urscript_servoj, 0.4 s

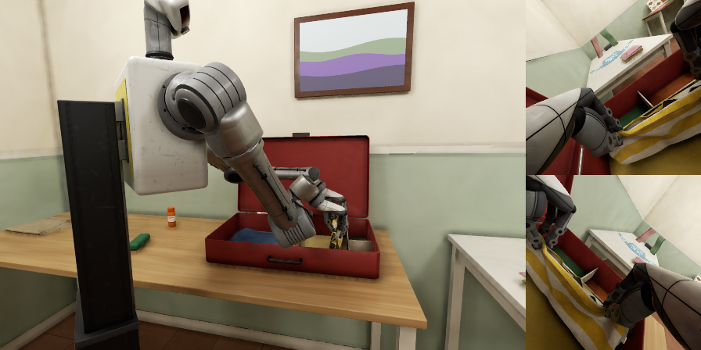R joints 37 -1 -47 71 -18 -92 87, 676 -11 125, 11 -8 -99, 81 -57 13, 0, tips 17 40 134, 26 52 135, 4 49 134, -11 51 131. L joints 52 21 -39 53 66 -45 -27, 818 118 124, 9 -10 -99, -68 72 -14, 0, tips 16 -35 134, 25 -51 135, 9 -52 136, -11 -52 132. Torso joints 886. Base. Camera -119 -747 509, 52 84 -14, 85 -53 -2
servoj([0.6420, -0.0172, -0.8260, 1.2337, -0.3187, -1.6121, 1.5271]) # right
rq_move(255) # right
set_thumb([0.017, 0.040, 0.134]) # right
set_index([0.026, 0.052, 0.135]) # right
set_middle([0.004, 0.049, 0.134]) # right
set_ring([-0.011, 0.051, 0.131]) # right
servoj([0.9014, 0.3655, -0.6862, 0.9223, 1.1478, -0.7868, -0.4691]) # left
rq_move(255) # left
set_thumb([0.016, -0.035, 0.134]) # left
set_index([0.025, -0.051, 0.135]) # left
set_middle([0.009, -0.052, 0.136]) # left
set_ring([-0.011, -0.052, 0.132]) # left
set_torso([0.886])
set_base([0.000, 0.000, 0.0000])

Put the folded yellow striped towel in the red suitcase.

servoj([0.6438, -0.0205, -0.9219, 1.2172, -0.2810, -1.6260, 1.6185]) # right
set_thumb([0.022, 0.076, 0.115]) # right
set_index([0.018, 0.031, 0.124]) # right
set_middle([0.006, 0.040, 0.129]) # right
set_ring([-0.011, 0.052, 0.132]) # right
servoj([0.8292, 0.4097, -0.6806, 1.0066, 1.1360, -0.7803, -0.4648]) # left
set_thumb([0.021, -0.074, 0.116]) # left
set_index([0.019, -0.031, 0.125]) # left
set_middle([0.006, -0.041, 0.129]) # left
set_ring([-0.011, -0.051, 0.132]) # left
set_base([0.000, 0.000, -0.0005])
